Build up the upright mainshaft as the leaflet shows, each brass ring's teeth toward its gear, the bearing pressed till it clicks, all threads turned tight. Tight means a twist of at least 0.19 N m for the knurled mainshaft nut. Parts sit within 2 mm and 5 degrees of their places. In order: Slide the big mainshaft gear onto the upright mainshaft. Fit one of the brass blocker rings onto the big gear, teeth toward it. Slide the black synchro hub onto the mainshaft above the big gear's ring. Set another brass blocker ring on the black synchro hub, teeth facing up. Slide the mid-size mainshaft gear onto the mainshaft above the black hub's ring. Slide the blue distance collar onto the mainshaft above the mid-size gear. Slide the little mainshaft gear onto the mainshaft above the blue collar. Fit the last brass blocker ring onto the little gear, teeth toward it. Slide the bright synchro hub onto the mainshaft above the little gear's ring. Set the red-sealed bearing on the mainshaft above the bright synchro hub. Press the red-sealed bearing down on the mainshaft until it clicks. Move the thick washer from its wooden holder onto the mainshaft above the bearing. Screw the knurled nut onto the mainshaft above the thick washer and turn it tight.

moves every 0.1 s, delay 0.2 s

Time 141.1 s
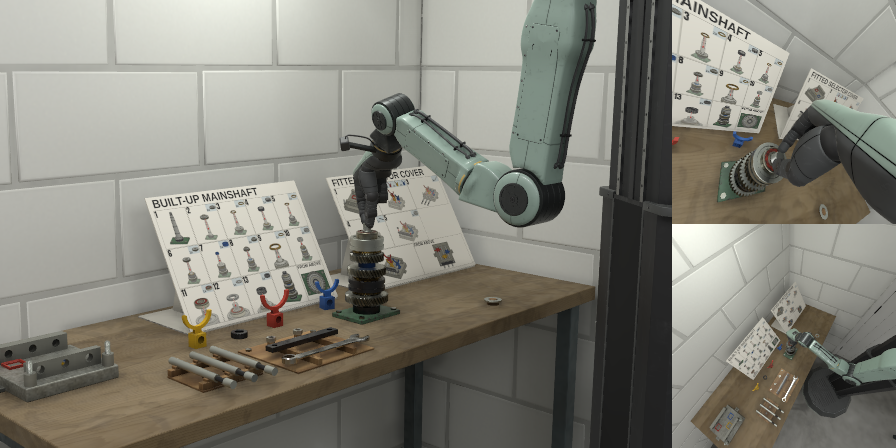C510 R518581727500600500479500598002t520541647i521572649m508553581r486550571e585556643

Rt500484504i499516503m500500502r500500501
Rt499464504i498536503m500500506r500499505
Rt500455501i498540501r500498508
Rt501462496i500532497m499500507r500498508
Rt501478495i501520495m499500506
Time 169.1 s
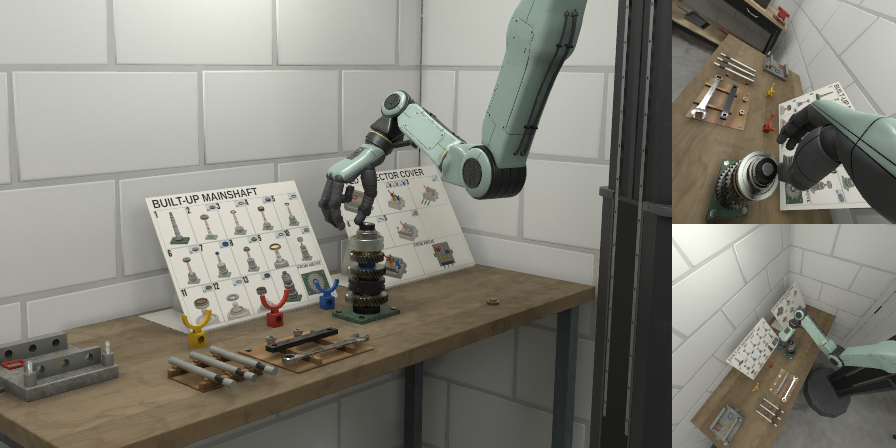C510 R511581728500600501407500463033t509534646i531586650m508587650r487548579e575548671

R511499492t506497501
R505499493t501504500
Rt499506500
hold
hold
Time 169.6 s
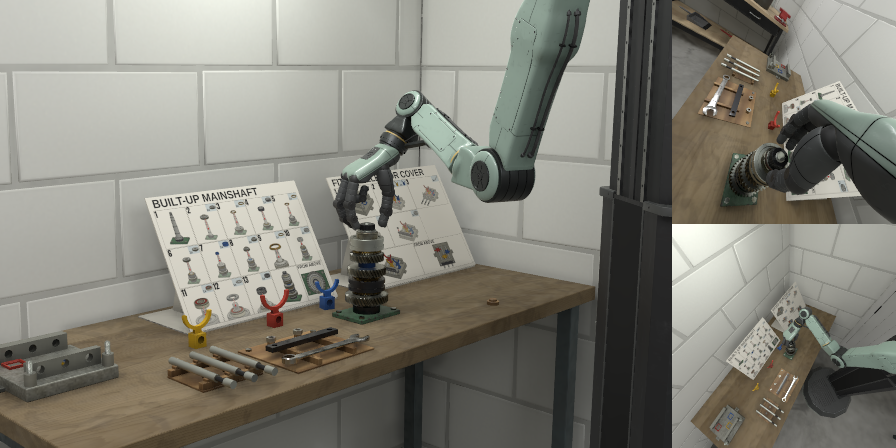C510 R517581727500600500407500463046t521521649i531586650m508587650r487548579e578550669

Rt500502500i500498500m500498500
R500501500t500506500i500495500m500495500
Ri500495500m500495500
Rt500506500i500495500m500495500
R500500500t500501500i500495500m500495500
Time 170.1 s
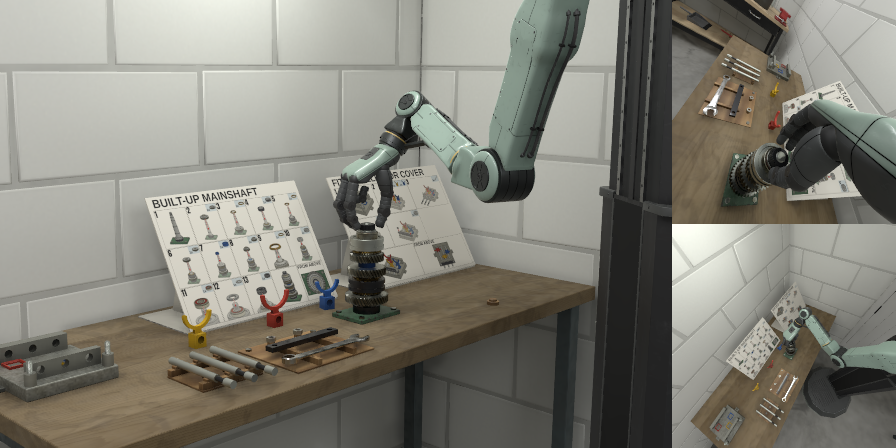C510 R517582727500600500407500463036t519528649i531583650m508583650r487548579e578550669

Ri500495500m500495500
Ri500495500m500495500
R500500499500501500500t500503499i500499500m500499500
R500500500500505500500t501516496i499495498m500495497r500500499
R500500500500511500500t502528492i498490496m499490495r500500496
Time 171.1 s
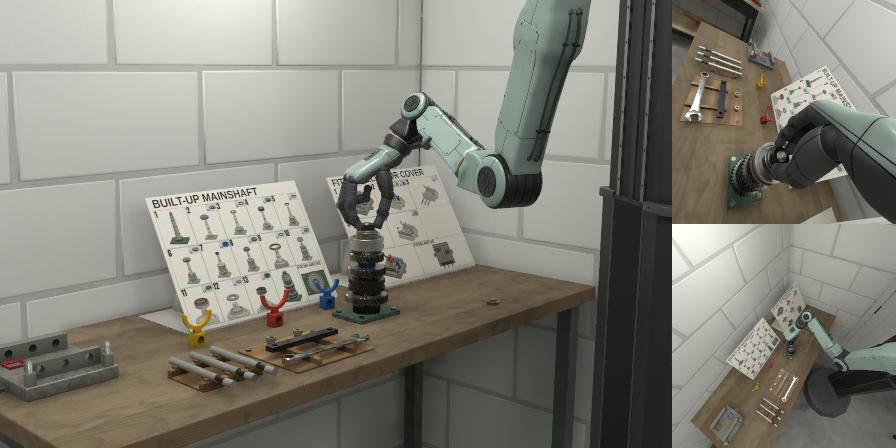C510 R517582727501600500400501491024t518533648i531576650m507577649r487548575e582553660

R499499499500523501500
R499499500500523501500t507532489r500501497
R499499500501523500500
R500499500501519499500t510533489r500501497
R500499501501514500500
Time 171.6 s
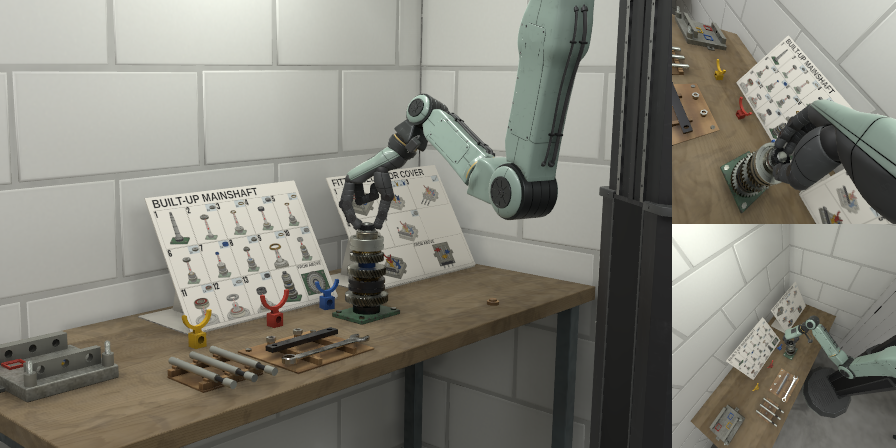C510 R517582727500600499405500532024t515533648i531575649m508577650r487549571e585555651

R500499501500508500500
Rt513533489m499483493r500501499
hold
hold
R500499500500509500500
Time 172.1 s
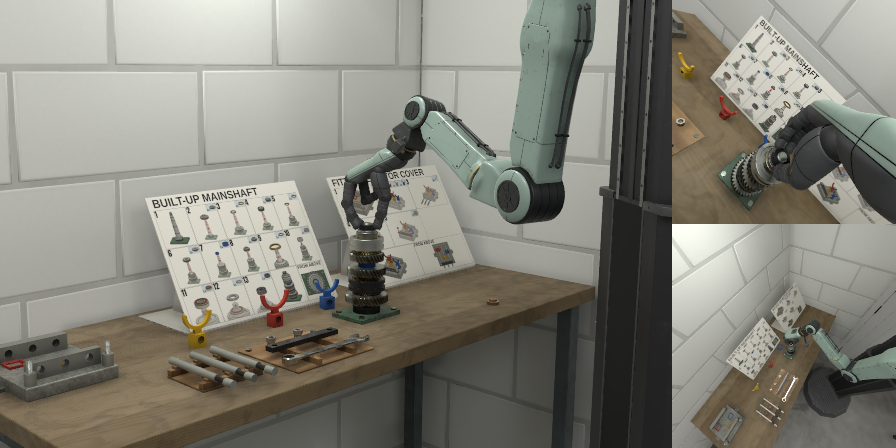C510 R517582727500600500414500551024t514533648i531575649m509578650r486551568e586556647

R500499500500518500500t514533488
R500499500501520500500
R500499500501519500500
R501499501500512500500
Rt507532489m498481492
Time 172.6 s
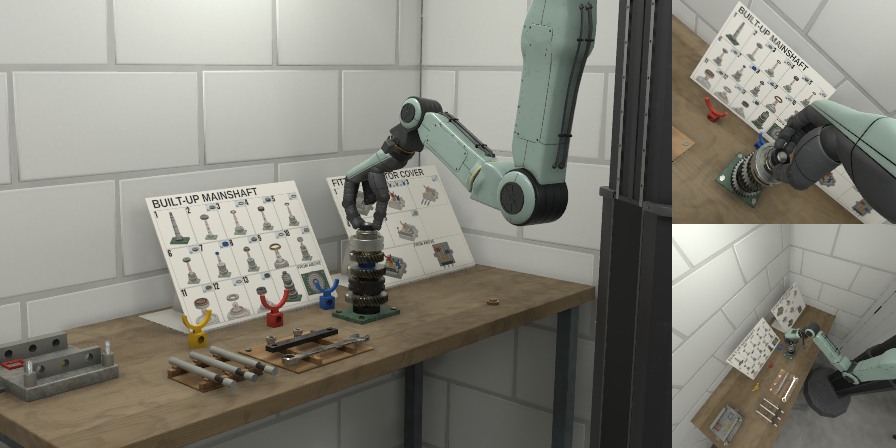C510 R517582727500600500425500567024t516533648i531574649m509578650r486551567e587556644

Rt502529490m498480491
Rt496525491
R503500502t496519494i498492497m499485494
Rt499507498i499497499m500495498
Rt501500500i500501500m500501500
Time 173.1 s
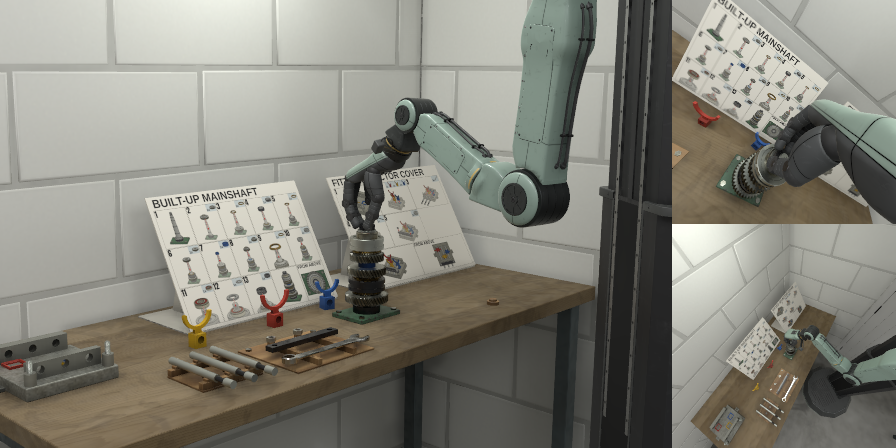C510 R516582726500600500432500574018t529538647i530572649m509578650r486551567e588556643

hold
R503499502t500500499
R502496501i500500499m500501500
R502492501t498498500i500502500m500503500
R502485500t495493501i500508500m500506500r500499503
R503478497t493488501i500513501m500508500r500497507
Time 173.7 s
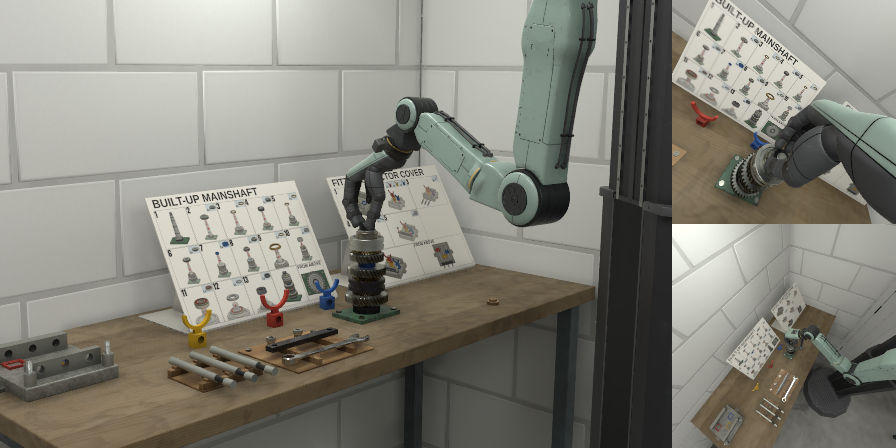C510 R517580727500600500433500574022t531536647i531575649m509580650r486551567e587556644

R513476487500498499500t492487501i500514501m500510500r500497508
R524478477500497499500t494487501i500512501m500510500r500499507
R531482471500496500500t496488500i500511500m499511499r500500505
R533485468499495500500t498488500i500511500m499511500r500500504
R528489473499496499500t499489500i500511500m500511500
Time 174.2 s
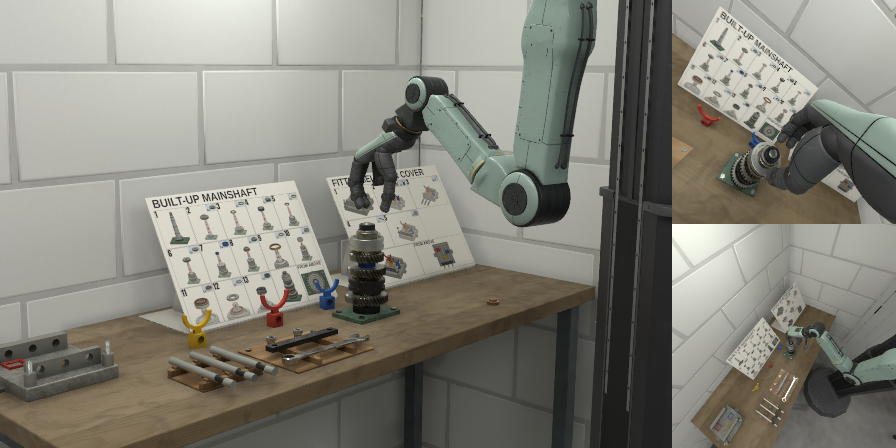C510 R523570722500600501431500573051t522521649i531591650m509592650r487548576e589556642

R520493482499497499500t499489500i500511500m500511500
R509497491t499489500i500511500m500511500
R502500497t499488500i500511500m500511500
Rt500488500i500511500m500511500
Rt500489499m500510499
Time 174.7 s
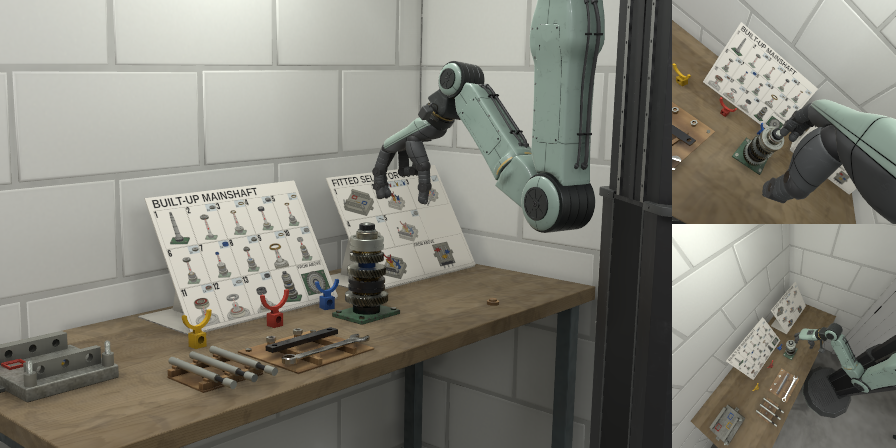C510 R535564710500600501427499568086t520504649i531609650m508610650r487548579e595557632

Rt500492499i500509499m500509500
hold
hold
hold
hold
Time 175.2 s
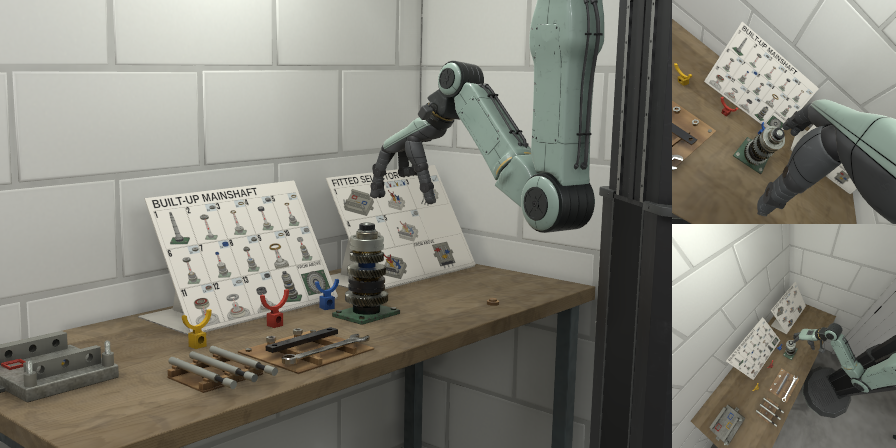C510 R535564710500600500427500568115t519488648i531625649m508626650r487548580e595557632

hold
hold
hold
hold
hold
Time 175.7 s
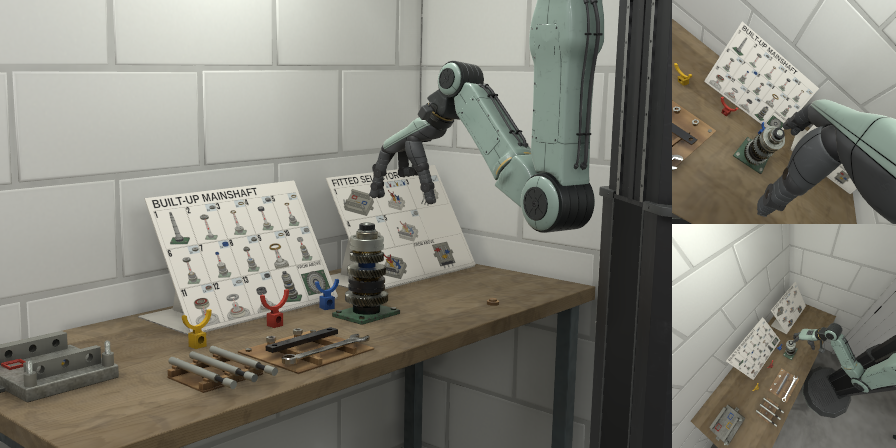C510 R535564710500600500427500568115t519487648i531625649m508626650r487548580e595557632

hold
hold
hold
hold
hold
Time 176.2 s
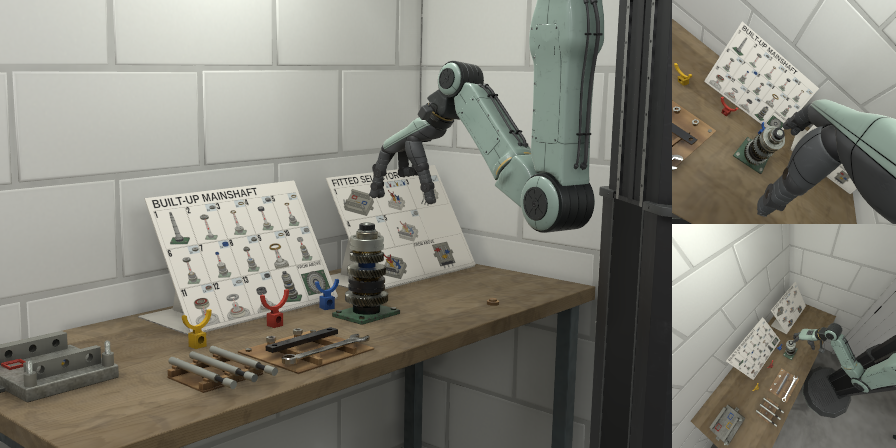C510 R535564710500600500427500568115t519487648i531625649m508626650r487548580e595557632

done
